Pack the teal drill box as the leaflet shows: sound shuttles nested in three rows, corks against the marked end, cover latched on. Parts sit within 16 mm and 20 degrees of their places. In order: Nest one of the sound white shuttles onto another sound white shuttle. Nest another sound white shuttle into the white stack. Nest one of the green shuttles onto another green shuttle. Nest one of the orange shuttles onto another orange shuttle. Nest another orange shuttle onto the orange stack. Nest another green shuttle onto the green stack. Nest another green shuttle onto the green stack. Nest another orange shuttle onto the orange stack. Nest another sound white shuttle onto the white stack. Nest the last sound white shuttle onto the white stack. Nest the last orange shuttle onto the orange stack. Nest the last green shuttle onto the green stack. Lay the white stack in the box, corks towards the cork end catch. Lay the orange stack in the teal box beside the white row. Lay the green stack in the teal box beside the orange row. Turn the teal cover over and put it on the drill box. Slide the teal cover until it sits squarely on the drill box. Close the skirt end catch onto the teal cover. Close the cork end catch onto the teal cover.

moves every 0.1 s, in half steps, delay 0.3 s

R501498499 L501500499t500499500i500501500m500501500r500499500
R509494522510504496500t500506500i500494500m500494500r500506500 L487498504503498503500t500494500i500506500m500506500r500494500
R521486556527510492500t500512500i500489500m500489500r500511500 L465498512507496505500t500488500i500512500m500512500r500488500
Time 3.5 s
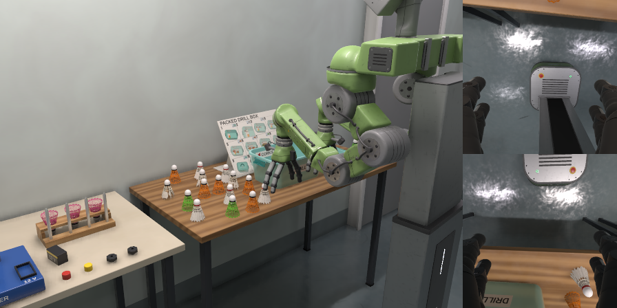C518 R588650656500600500427500432126t518426647i518574647m482574647r482426647e649615619 L543650610500600500573500568126t518574647i518426647m482426647r482574647e581613549

R533474591542514487500t500511500i500489500m500489500r500511500 L442496519511496509500t500489500i500512500m500512500r500488500
R543458614555518483500t500509499i500489499m500489499r500510499 L425494524513494512500t500491500i500511500m500511500r500489500
R549440627563520481500t500506500i500489500m500489500r500511500 L415488525515492514500t500494500i500511500m500511500r500489500
R554422629569518481500t500505500i500489500m500489500r500511500 L410484522515492516500t500495500i500511500m500511500r500489500
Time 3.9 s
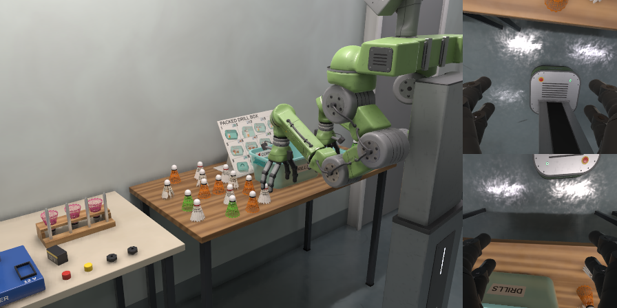C518 R591648664504599512424511436114t518435647i518565647m482565647r482435647e649615619 L538650612498600503572499569114t518565647i518435647m482435647r482565647e580614550

R552404625572516479500t500505500i500488500m500488500r500512500 L405480520516492518500t500495500i500511500m500511500r500489500e469508525
R550388616573514480500t500507500i500489500m500489500r500511500e484514512 L406476517516492518500t500493500i500511500m500511500r500489500e484498512
R545374602573512480500t500508500i500489500m500489500r500511500 L406472512516492518500t500492500i500511500m500511500r500489500
R540362590575508479500t500509500i500488500m500488500r500512500 L406468509514492519500t500491500i500512500m500512500r500488500
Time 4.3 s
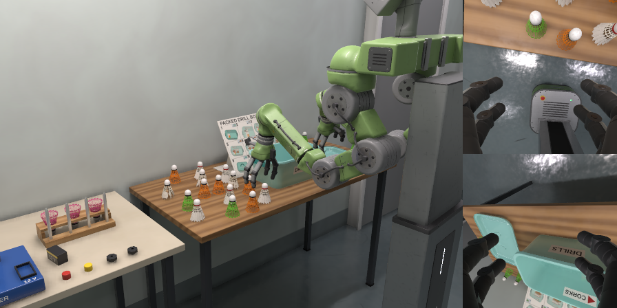C518 R602634692520583552421545459093t518443647i518552647m482552647r482448647e646616621 L519647618488599512569499573092t518556647i518448647m482448647r482552647e574618557

R528354577575504476500t500509500i500488500m500488500r500512500 L408466505513492518500t500491500i500512500m500512500r500488500
R518346565575500476500t500509500i500489500m500489500r500511500 L408462502513492518500t500491500i500511500m500511500r500489500
R506340548574494474500t500508500i500495500m500495500r500505500e491510508 L411462499513492518500t500492500i500505500m500505500r500495500
R492338534573490470500t500511500i500496500m500496500r500504500 L417460497513492518500t500489500i500504500m500504500r500496500
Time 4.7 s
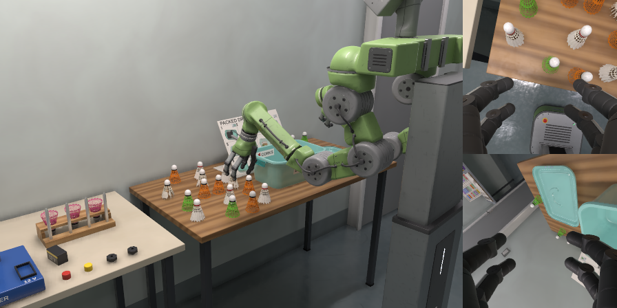C518 R611607714535544583427569494069t518453647i518538647m482538647r482462647e643619624 L499642621476595521564499576069t518546647i518462647m482462647r482538647e567617562

R475342517570484464500t500501500 L428462494512492516500t500499499i500503499m500503499r500497499
R457350503567480461500t500508498i500484496m500484496r500516496 L441466494509494513500t500491498i500516496m500516496r500484496
R438364494563476457500t500503500i500499500m500499500r500501500 L454472493505496512500t500497500i500501500m500501500r500499500
R422382484557474452500t500505500 L466478492505496509500t500496501
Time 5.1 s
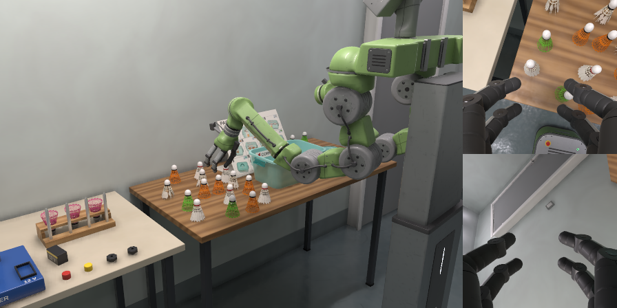C518 R611572724535492593441576529050t518465647i518531647m482531647r482469647e640621627 L480634621464589528560499580049t518535647i518470647m482470647r482530647e558617565

R405406478550470448500t500503501 L480486496t500498501
R394430474544468442500t500502500 L495492497503498503500
R384460475538468437500r500499500
R382488476531468435500
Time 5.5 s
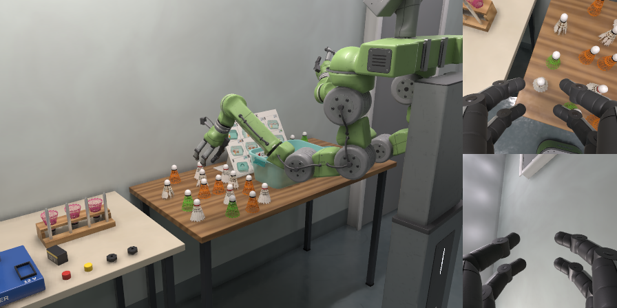C518 R596544723510447584459575552042t518469646i518527647m482527647r482473647e638623629 L470629620458585530558499582042t518531647i518473646m482473646r482527646e553616567

R384518481521468433500 L503500500e491516505
R388546485514470429500e513478496 Le490518506
R404564489510474433500
R410574489510474430500e523432487 Le499500501
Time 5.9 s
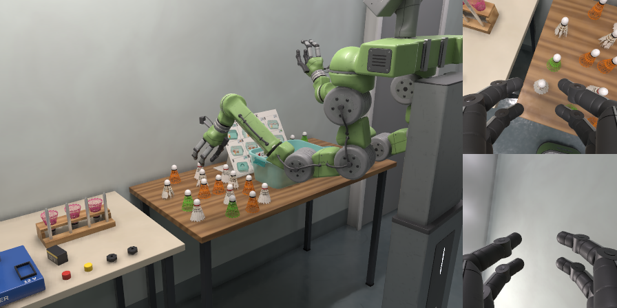C518 R570537718466434567479575563042t518471646i518529647m482529647r482471647e637622631 L470628620457585531557500582042t518529647i518472647m482472647r482528647e553616566

R421588487510476430500e511458498
R423628501501478416500e504476507
R432654520491482403500e496480517
R468672531486490406500e496500520
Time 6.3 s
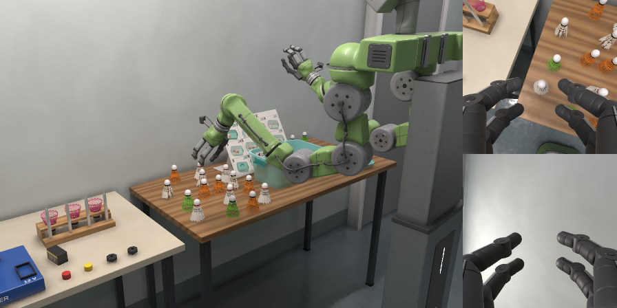C518 R554546716438446557496575566042t518471646i518529647m482529647r482471647e641613629 L470629620457585531557500582042t518529647i518472647m482472647r482528647e552617567

R500650527488494417500
R527640527487498423500
R549632528489500424500
R571628528487502423500
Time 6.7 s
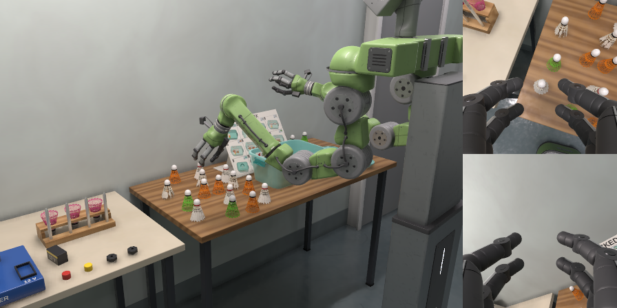C518 R542577719414495550534568565042t518471646i518529647m482529647r482471647e641611632 L470629620457585531557500582042t518529647i518472647m482472647r482528647e552618567

R588618529487504423500
R603606529487506426500
R613590525488508430500
R611568519489508437500 L501498499
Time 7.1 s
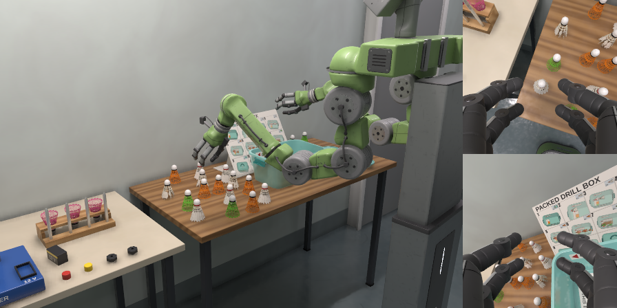C518 R554606725425544549566546560042t518471646i518529647m482529647r482471647e641608634 L470628620457585531557500582042t518529647i518472647m482472647r482528647e552618567

R600546513492506446500
R580528509494504457500
R561520505495504470500
R537510502497502481500
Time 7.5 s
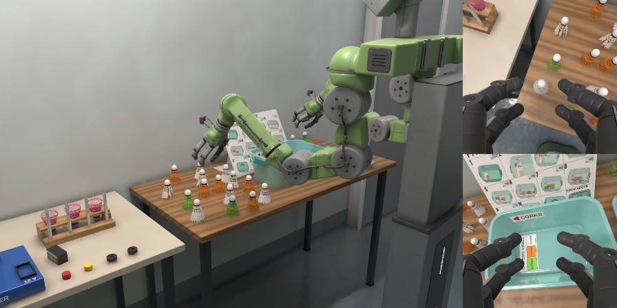C518 R577625730456577547583515553042t518471646i518529647m482529647r482471647e641606638 L470628620457585531557500582042t518529647i518472647m482472647r482528647e552618567

hold
hold
hold
hold
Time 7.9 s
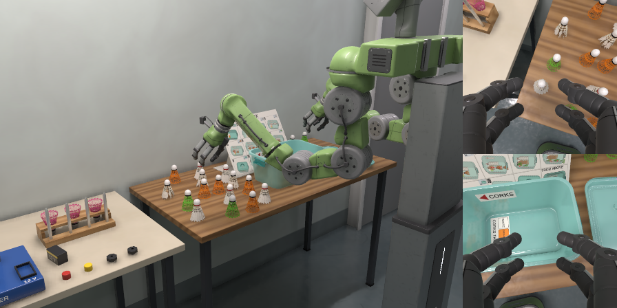C518 R589628731472585545586500552042t518471646i518529647m482529647r482471647e640605640 L470628620457585531557500582042t518529647i518472647m482472647r482528647e552618567

hold
hold
R503498497 L503498497
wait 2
R481506482500496500500e493520501 L501518501499496499500e499498501
R458514465500490500500 L501542507499490499500
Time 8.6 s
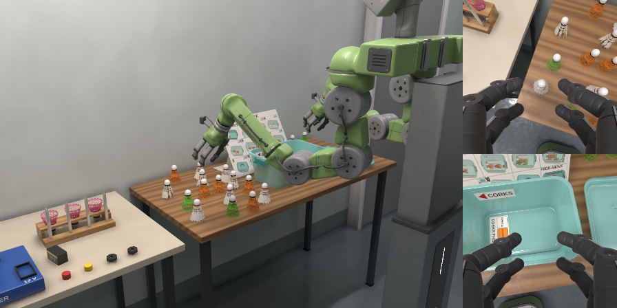C518 R589628731473585545586500552042t518471646i518529647m482529647r482471647e640605640 L470628620457585531557500582042t518529647i518472647m482472647r482528647e552618567

R439522450499486499500 L501564510499486499500
R428524443499484499500 L498572513497484497500
R421528436499482499500 L498580513499482496500
R416528433499482501500 L499580514499482496500
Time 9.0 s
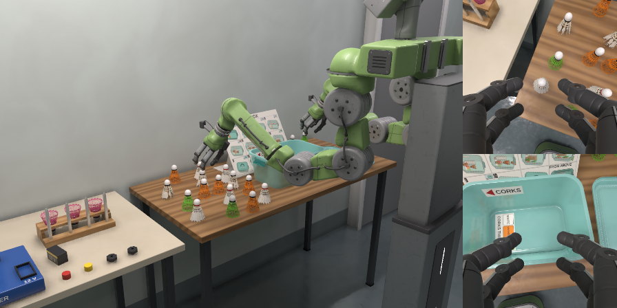C518 R583630726471585544583500555042t518471646i518529647m482529647r482471647e639608639 L470634621456585528553500585042t518529647i518472647m482472647r482528647e553619567

R415530431497480500500 L501576513497484497500
R416528433499480499500 L501566513499486499500
R418526432499480499500 L501552510499488499500
R418526432499480501500 L500540506500490497500
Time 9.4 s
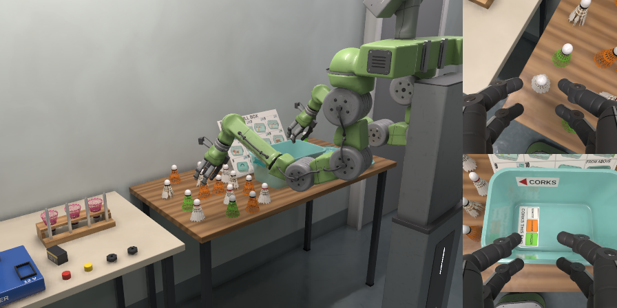C518 R565637713467586539576499565042t518471646i518529647m482529647r482471647e636609636 L469651624456588521542500591042t518529647i518472647m482472647r482528647e554624568

R416528433499480501500 L501522501
R415528431497480500500
R416526433497480500500
R416526433497480500500
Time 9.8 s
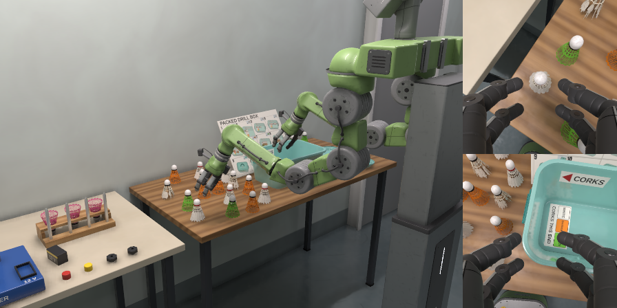C518 R547643699463587534565499576042t518471646i518529647m482529647r482471647e631610634 L469662626456588516534500594042t518529647i518472647m482472647r482528647e555627570

R416528433500480500500
R416530433500480500500
R417532434499480501500
R421534436497482500500
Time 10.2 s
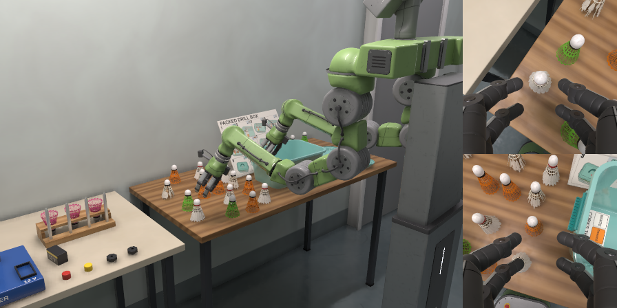C518 R529649685460588527554499584042t518471646i518529647m482529647r482471647e623610633 L469662626456588516534500594042t518529647i518472647m482472647r482528647e555628569

R430534442497484500500
R438532451499484501500 L503498500
R451528460499486501500
R466520471499490501500
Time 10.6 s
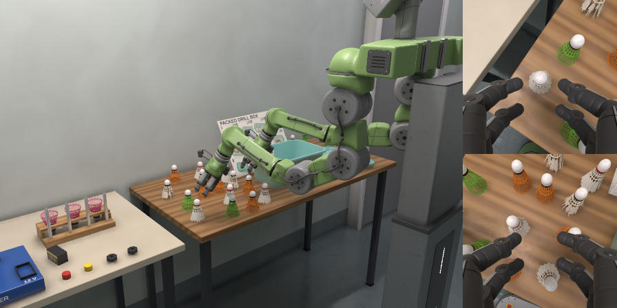C518 R511657671458588521543499591042t518471646i518529647m482529647r482471647e612609632 L469662626456588516534500594042t518529647i518472647m482472647r482528647e555628569

R482510486
R496502496
hold
hold
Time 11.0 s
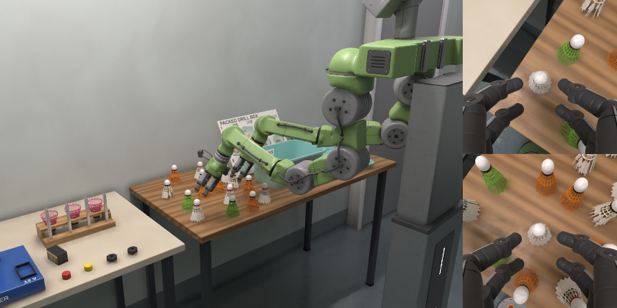C518 R501662663457589516535500594042t518471646i518529647m482529647r482471647e603608631 L469662626456588516534500594042t518529647i518472647m482472647r482528647e555628569

hold
hold
R503498503
hold
R504498502
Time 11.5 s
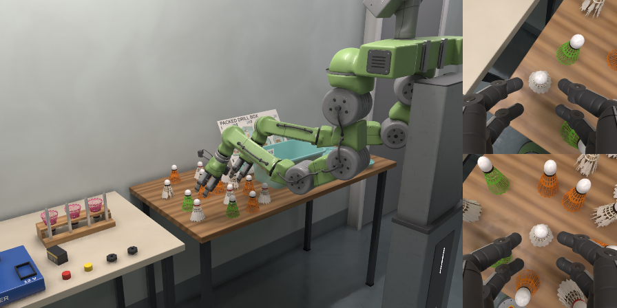C518 R501662663456588516535500594042t518471646i518529647m482529647r482471647e603608631 L469662626456588516534500594042t518529647i518472647m482472647r482528647e555628569

hold
hold
hold
R497526503 L496526501
R490556506 L488556505
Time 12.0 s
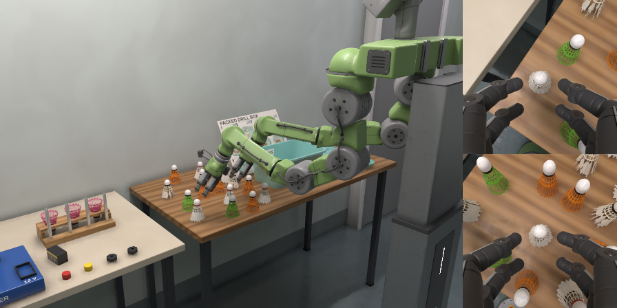C518 R501662663456588516535500594042t518471646i518529647m482529647r482471647e603608631 L469662626456588516534500594042t518529647i518472647m482472647r482528647e555628569

R487570506 L486568505
R487564506 L487562506
R490550504 L493550504
R494532503 L496532501
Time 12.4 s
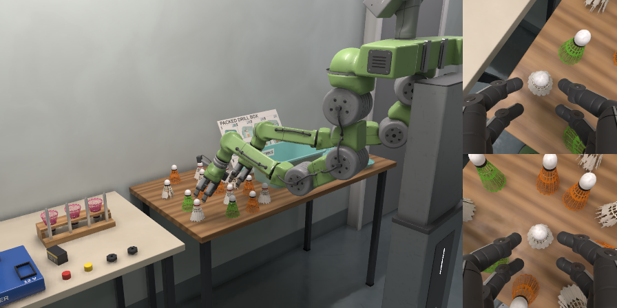C518 R499670664456589516535500594042t518471646i518529647m482529647r482471647e601609632 L467670626456589516534500594042t518529647i518472647m482472647r482528647e555629570

R500514500 L500514500
R504504499
L503498500
Rt500502500i500497500m500497500r500503500 Lt500497500i500503500m500503500r500497500
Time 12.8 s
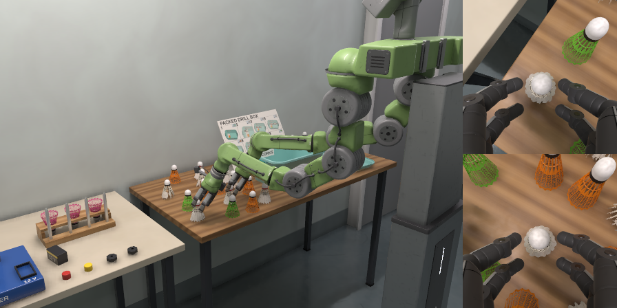C518 R497680665457589516535500594042t518471646i518529647m482529647r482471647e598611633 L465680627457589516534500594042t518529647i518472647m482472647r482528647e554631570

Rt500508500i500491500m500491500r500509500 Lt500491500i500509500m500509500r500491500
Rt500512500i500488500m500488500r500512500 Lt500487500i500512500m500512500r500488500
Rt500512500i500488500m500488500r500512500 Lt500493500i500506500m500506500r500494500
Rt500502500i500495499m500495499r500504499 Lt500495498i500507498m500507498r500493498
